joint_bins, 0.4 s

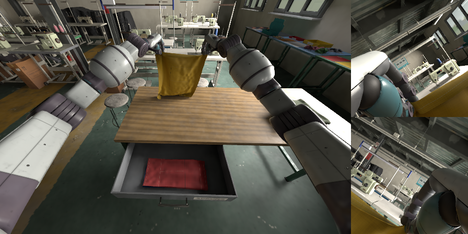R joints 86 29 -44 71 33 -37 23, 1065 -195 1219, 65 14 -75, 73 15 66, 0, tips 18 52 152, 30 60 154, 3 60 154. L joints 92 27 -55 70 34 -33 29, 1062 100 1223, 64 -20 -74, -71 23 -67, 0, tips 18 -53 150, 32 -64 153, 5 -69 155. Torso joints 501. Base. Head 0 45. Camera 183 0 1471, 71 0 -71, 0 -100 0

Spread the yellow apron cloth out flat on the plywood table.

124 134 131 141 126 122 132 0 128 128 128 128 128 128 128 128 128 125 131 131 141 122 120 134 0 128 128 128 128 128 128 128 128 128 128 128 128 128 128 128
